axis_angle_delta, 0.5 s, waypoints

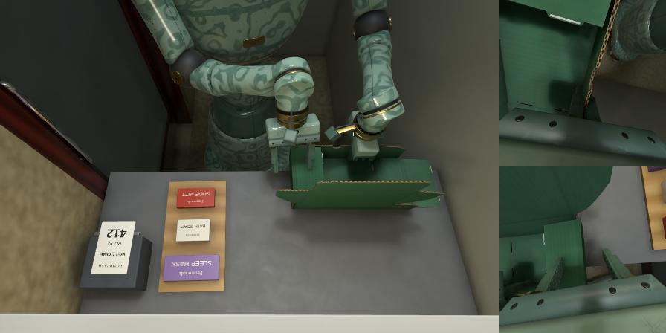R 476 -5 938, 44 -6 -90, -17 -98 -2, 71. L 465 169 874, -1 -1 -100, -96 29 0, 3. Base. Camera 761 -179 1597, -42 10 -90, 28 96 -2

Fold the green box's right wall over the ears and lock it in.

right position: 1.2 1.2 -1.5; rotation: -0.26 -0.35 -0.90 6.3; gripper: 4.9
left position: 0.0 0.0 -0.1; rotation: 0.59 0.76 0.28 0.4; gripper: 0.0
base: 0.0 0.0 0.0
